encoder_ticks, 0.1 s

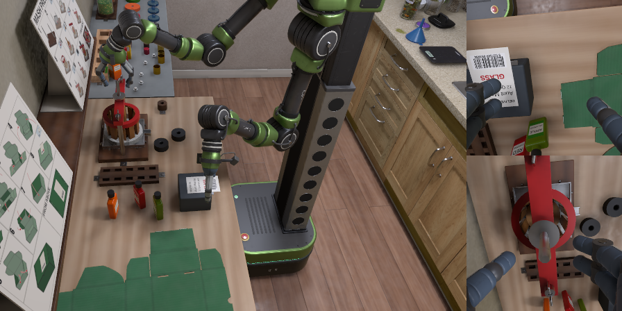R joints -22 44 81 -14 -87 -162, 698 3 280, -1 0 -100, -100 -1 1, 60, tips 0 -39 145, 12 38 147, -12 38 147. L joints 25 2 127 -32 -101 -139, 406 435 177, 0 0 -100, 18 98 0, 90, tips 0 54 146, 12 -53 147, -12 -52 146. Torso joints 687. Base. Camera 555 1306 1170, -17 -70 -69, -98 16 9
1796,2545,2965,1893,1057,203,60,0,-39,145,12,38,147,-12,38,147,2331,2071,3491,1680,900,463,90,0,54,146,12,-53,147,-12,-52,146,687,0,0,2048

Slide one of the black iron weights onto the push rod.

1769,2528,2983,1901,1058,200,71,0,-45,145,12,44,146,-12,43,147,2331,2071,3491,1680,899,463,90,0,54,146,12,-52,147,-12,-53,146,687,0,0,2048
